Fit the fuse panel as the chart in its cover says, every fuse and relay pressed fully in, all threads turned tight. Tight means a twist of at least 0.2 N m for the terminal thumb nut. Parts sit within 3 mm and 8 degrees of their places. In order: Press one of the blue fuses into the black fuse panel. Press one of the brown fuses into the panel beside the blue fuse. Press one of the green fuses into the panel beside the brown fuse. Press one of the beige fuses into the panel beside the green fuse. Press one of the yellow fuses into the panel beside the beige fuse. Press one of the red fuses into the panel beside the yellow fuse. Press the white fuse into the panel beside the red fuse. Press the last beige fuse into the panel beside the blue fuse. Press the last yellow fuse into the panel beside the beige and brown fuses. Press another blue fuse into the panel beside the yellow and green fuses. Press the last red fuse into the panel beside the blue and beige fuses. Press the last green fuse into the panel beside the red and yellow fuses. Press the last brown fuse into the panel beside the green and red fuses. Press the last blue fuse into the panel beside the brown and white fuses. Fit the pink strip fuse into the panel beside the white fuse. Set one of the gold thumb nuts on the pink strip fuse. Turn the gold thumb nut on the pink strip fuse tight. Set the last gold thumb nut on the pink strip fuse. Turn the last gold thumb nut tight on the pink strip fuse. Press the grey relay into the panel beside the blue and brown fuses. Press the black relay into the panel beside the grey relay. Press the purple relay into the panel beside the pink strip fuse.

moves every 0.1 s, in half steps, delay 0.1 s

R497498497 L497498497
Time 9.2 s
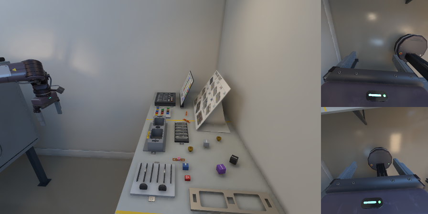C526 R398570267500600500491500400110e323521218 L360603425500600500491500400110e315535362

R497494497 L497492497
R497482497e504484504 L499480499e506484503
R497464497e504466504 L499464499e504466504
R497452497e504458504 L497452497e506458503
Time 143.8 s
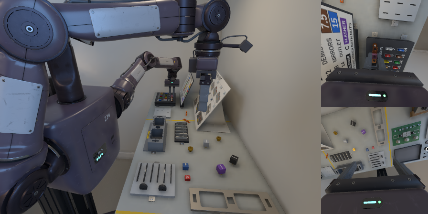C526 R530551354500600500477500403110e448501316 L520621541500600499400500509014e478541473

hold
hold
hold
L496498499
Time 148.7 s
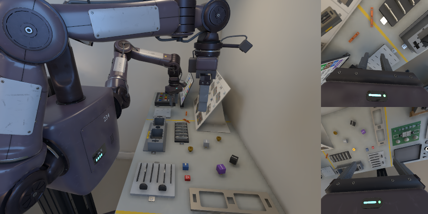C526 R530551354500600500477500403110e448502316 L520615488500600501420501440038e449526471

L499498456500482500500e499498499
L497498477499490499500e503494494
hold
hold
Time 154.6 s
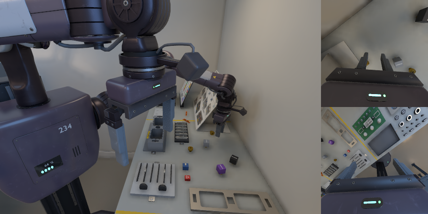C526 R493551306500600500436500423110e403502308 L575627420500600500436500423038e501536430

L494476480500502500500
L489464474504512501500
L485460479510526504500
L480472503518544507500
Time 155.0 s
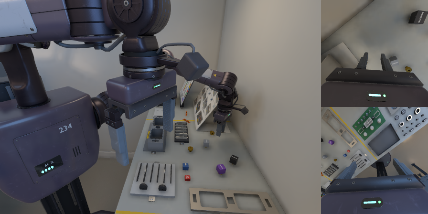C526 R493551306500600500436500423110e403502308 L574622416499600501433501426038e501534428

L479488530525558509497
L481496544528564506500
L483500548528562503500
L488514554521550502500
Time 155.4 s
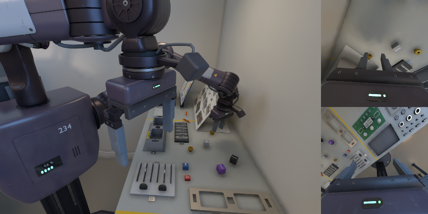C526 R493551306500600500436500423110e403502308 L570619421498598519409506459035e499527420

L493530555514534500500
L497532545507516499500
L498524530
L500512514
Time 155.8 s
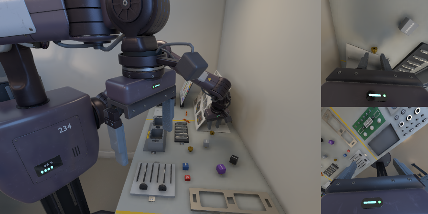C526 R493551306500600500436500423110e403502308 L569624432504595530401509486035e498526423

hold
hold
hold
hold
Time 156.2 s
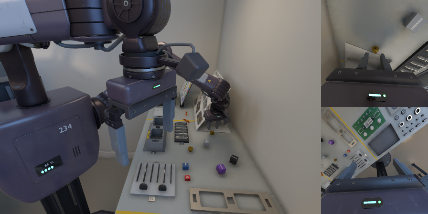C526 R493551306500600500436500423110e403502308 L570626433505595530401509486035e498527424

hold
hold
L496502501500508500500
L497506503501516499500e499498499
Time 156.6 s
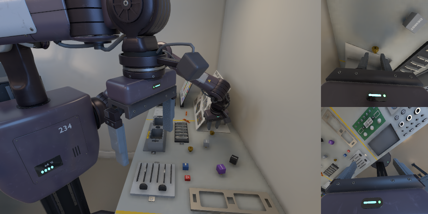C526 R493551306500600500436500423110e403502308 L570626434505595530401509486035e498527424

L499514504501522499500
L500520506500524500500
L499526504500516500500
L497524503
